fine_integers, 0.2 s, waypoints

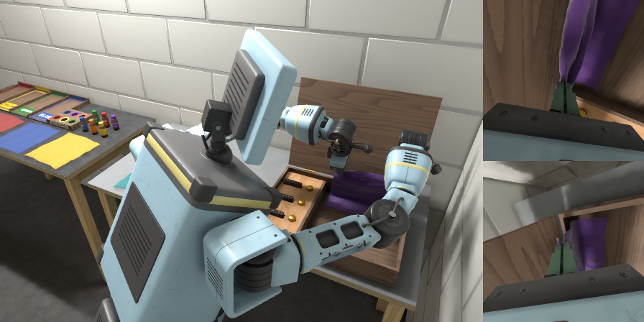R 731 -152 155, 30 18 -94, -81 -48 -35, 2. L 630 22 138, 30 17 -94, -81 -48 -34, 2. Base. Camera -197 -675 891, 42 71 -56, 85 -53 -3
73144,-15193,15513,-24452,13942,-2468,217,62952,2165,13802,-24588,13990,-2513,229,0,0,0

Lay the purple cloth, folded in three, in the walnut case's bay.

73059,-15308,14612,-24431,13944,-2497,0,62852,2147,13102,-24571,13982,-2521,0,-6,1,0
